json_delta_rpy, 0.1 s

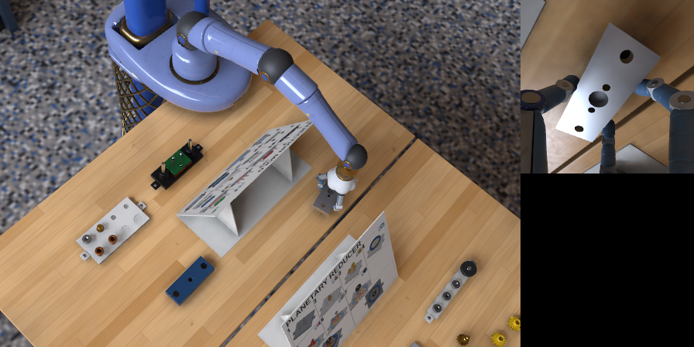R 665 16 33, 0 0 -100, 97 23 0, 69, tips 0 -45 149, 34 22 146, -35 22 147. Base. Camera 881 -821 1734, -22 38 -90, 73 68 11

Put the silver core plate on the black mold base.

{"arm": {"position": {"x": -12.3, "y": 12.1, "z": 13.6}, "rotation": {"roll": 0.0, "pitch": 0.0, "yaw": -0.3}, "grip": 0.38}}
